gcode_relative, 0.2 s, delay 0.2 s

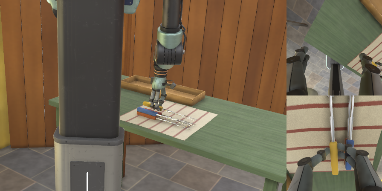R 442 -258 51, 0 0 -100, -82 57 0, 17, tips 0 -19 145, 12 16 147, -12 16 146. L 617 60 240, 0 0 -100, 0 -100 0, 126, tips 0 75 145, 12 -74 147, -12 -74 147. Base. Camera -1130 -110 660, 94 -5 -34, -3 -100 6

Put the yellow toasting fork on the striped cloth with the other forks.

T1 G91 G1 X-1.6 Y1.4 Z5.3 A0.0 B0.0 C0.0 S43.4
T1 M100 (thumb) 0.0 -12.8 0.0
T1 M100 (index) 0.0 13.6 0.0
T1 M100 (middle) 0.0 12.7 0.0
